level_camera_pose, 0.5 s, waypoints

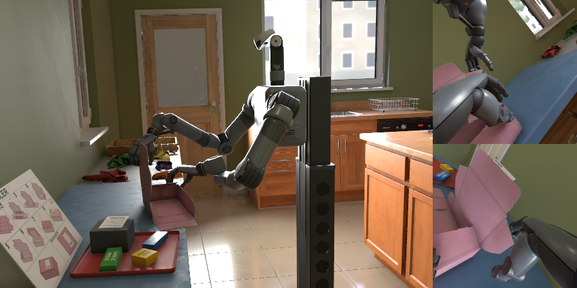R -344 377 1857, -11 99 -10, -66 -15 -73, 61, tips 16 8 123, 27 85 124, 6 85 125, -16 85 121. L -197 485 1853, -54 83 15, 80 56 -22, 34, tips 16 -29 125, 26 -79 125, 6 -80 125, -16 -83 121. Base. Camera 1351, -1 16 99, 100 4 0
R414594714489599490434485427061t500500500i500500500m500500500r500500500 L451621713446583515580556478034t500500500i500500500m500500500r500500500 B500500500

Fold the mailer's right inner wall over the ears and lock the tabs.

R414594714489599490434485427060i500499500m500500499 L451622713447583515581555479032t501499499r501507499
